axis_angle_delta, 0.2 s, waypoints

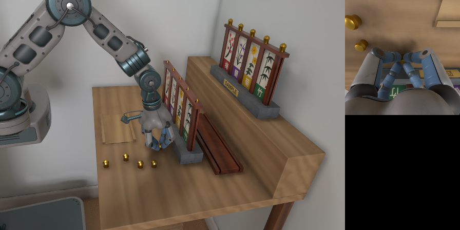R 528 -164 26, 21 -1 -98, 75 64 15, 14, tips 0 -17 155, 16 0 154, 0 16 154, -16 0 154. Base. Camera 250 -878 595, 35 79 -50, 93 -36 9

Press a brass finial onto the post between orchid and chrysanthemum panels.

position: 0.0 0.0 -0.3; gripper: 2.8; thumb: 0.0 -0.7 0.3; index: 0.8 0.0 0.4; middle: 0.0 0.8 0.3; ring: -0.8 0.0 0.4
base: 0.0 0.0 0.0
